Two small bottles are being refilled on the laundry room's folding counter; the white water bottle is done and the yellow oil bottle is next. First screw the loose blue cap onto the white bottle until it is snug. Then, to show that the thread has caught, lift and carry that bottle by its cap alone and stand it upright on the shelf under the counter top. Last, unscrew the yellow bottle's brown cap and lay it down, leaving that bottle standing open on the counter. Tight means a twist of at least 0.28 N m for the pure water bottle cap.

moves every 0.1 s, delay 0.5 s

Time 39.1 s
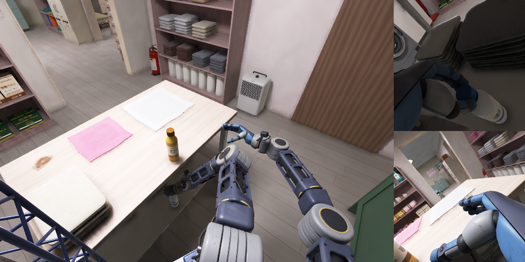C543 R533645398400506493493500600081t513490603i518588604m503589605r489590602e583633295 L463755388498597523600500507022t512481604i520446605m505446605r491464547e535644359

L500504499
L500505499
L500498498
hold
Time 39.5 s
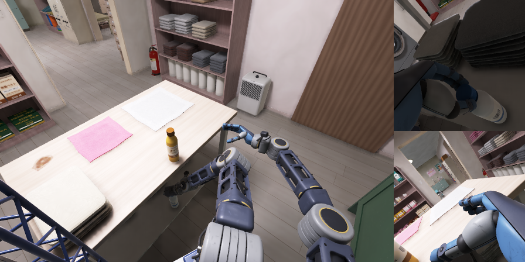C543 R533645398400506493493500600081t513490603i518588604m503589605r489590602e583633295 L463757388498597523600500507022t512481604i520446605m505446605r491464547e535647358

L500499499
hold
hold
hold
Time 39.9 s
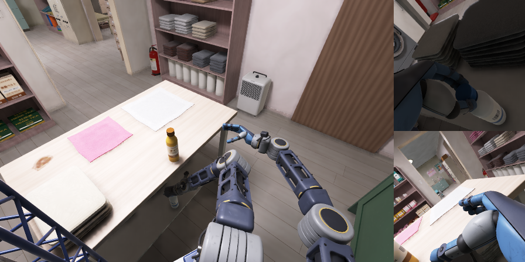C543 R533645398400506493493500600081t513490603i518588604m503589605r489590602e583633295 L463758388498597524600501506022t512481604i520446605m505446604r491464547e535649357

hold
hold
hold
hold
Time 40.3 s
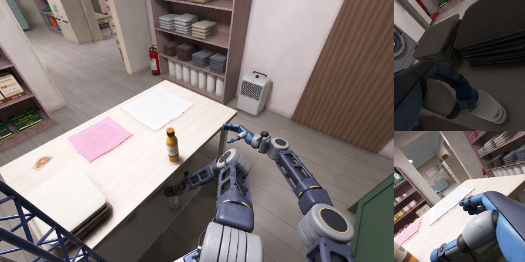C543 R533645398400506493493500600081t513490603i518588604m503589605r489590602e583633295 L463758388498597523600500507022t512481604i520446605m505446605r491464547e535648358

hold
hold
hold
hold
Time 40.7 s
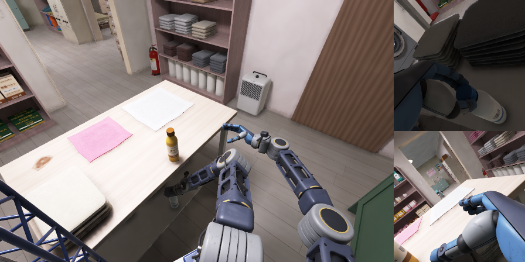C543 R533645398400506493493500600081t513490603i518588604m503589605r489590602e583633295 L463758388498597523600500507022t512481604i520446605m505446605r491464547e535648357

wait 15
Lt501481494i499508497m500510496
L500499500501501500500t500494499i500502499m500503499
Lt500501500i500499500m500499500
L500499499500501500500t500503500i500497500m500496500
Lt500504500i500494500m500494500
L500497499t500516499i500480500m500480500r500501504
L500486495500499499500t500515500r500502505
L502474488500498499500t500510500i500487500m500487500r500502506
L506466478500498500500t500502500r500501505
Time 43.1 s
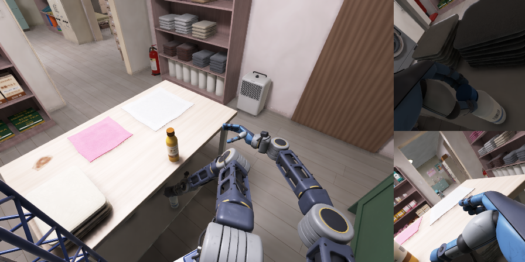C543 R533645398400506493493500600081t513490603i518588604m503589605r489590602e583633295 L463758388498597524600500506026t513483604i520445605m505445605r491464547e534648358

L510464467
L514469459500499500500r500500502
L517475455500498499500
L520478455m501500500r500500501
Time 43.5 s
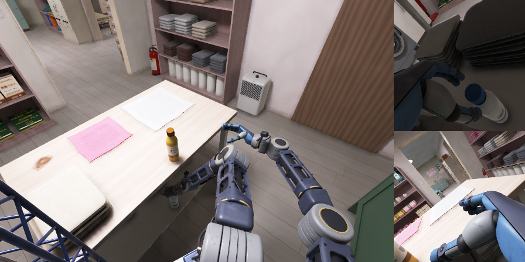C543 R533645398400506493493500600081t513490603i518588604m503589605r489590602e583633295 L463754386499597524600500506057t513496604i520427605m505427605r491466551e533644359

L523476459501500500500
L527469470502503500500
L530462482502505500500e525466494
L530457493502506500500
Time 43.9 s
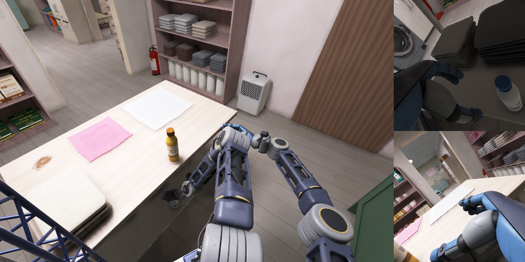C543 R533645398400506493493500600081t513490603i518588604m503589605r489590602e583633295 L468740371498597524600500508058t512496604i520426605m505426605r491466555e531625364

L530455501502507500500
L529455505502508500500
L527455509503508500500
L526455512503508500500
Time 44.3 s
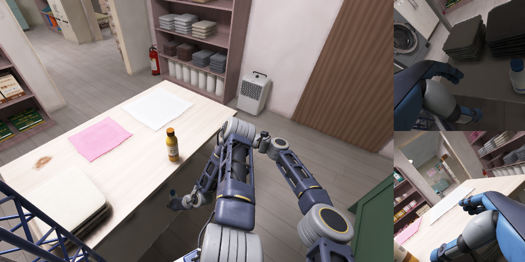C543 R533645398400506493493500600081t513490603i518588604m503589605r489590602e583633295 L479727356499597526600499506058t512496604i520426605m506426605r491466555e534613364

L526455513502509500500
L526455515503509500500
L526455516503508499500
R497499498 L525455517502508499500
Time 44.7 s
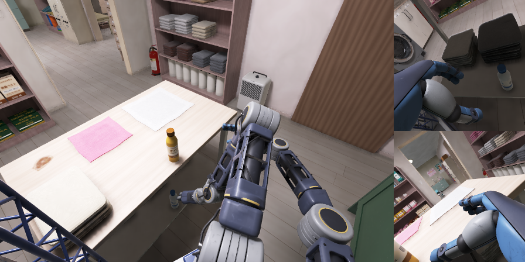C543 R533645398400506493493500600081t513490603i518588604m503589605r489590602e583633295 L493708357502596529600500495058t512496604i520426605m506426605r491466555e546594358

R494498497 L524455518503509500500
R491498496500499500500 L523454518503510500500
R489498496 L522453518502511499500
R488498496 L519452518502512499500
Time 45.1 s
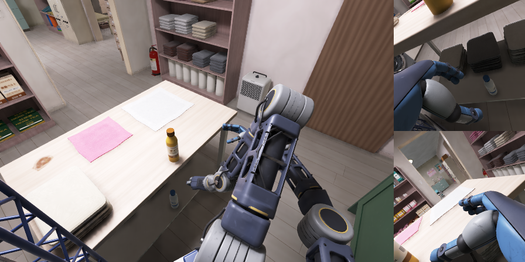C543 R533645398400506493493500600081t513490603i518588604m503589605r489590602e583633295 L505688364506594532598500482058t512496604i520426605m506426605r491466555e555572345

R488499496500499500500 L516451517501513500500
R486499495 L513450515500515500500
R483498494 L509449515500518500500
R482498494500499500500 L500447513499521501500
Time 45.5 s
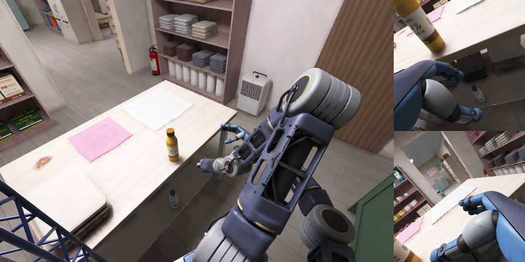C543 R530645397400506492492500600081t513490603i518588604m503589605r489590602e584633295 L516668372512593534595500468058t512496604i520426605m506426605r491466555e559554326

R480498494 L492447510498524503500
R479498493501498500500 L480452505496527505500
R480498493 L469459501495528506500
R481498494500499500500 L464470496496525506500
